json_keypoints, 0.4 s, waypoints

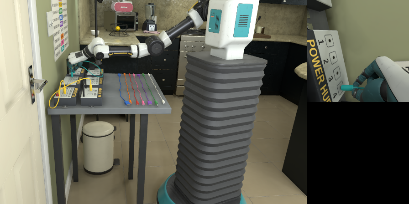R 680 -469 934, 15 -58 -80, 99 13 9, 0, tips 13 41 124, 16 56 126, 7 45 62, -10 43 56, -22 42 51. Base. Camera 954 1134 1338, -42 -84 -34, -90 43 6
{"arm": {"points": [661.4, -399.1, 1030.3, 669.7, -470.3, 933.6, 689.4, -467.6, 935.4], "thumb": [12.8, 40.5, 123.8], "index": [15.9, 56.1, 126.2], "middle": [6.6, 45.1, 62.5], "ring": [-10.1, 42.9, 56.0], "little": [-22.0, 42.0, 50.8]}, "base": [0.0, 0.0, 0.000]}

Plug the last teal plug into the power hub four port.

{"arm": {"points": [658.9, -400.1, 1018.3, 665.1, -470.8, 921.0, 685.2, -468.1, 922.4], "thumb": [17.3, 62.7, 114.1], "index": [20.9, 30.7, 114.1], "middle": [6.6, 45.0, 62.4], "ring": [-10.2, 43.1, 55.9], "little": [-21.6, 42.0, 50.7]}}
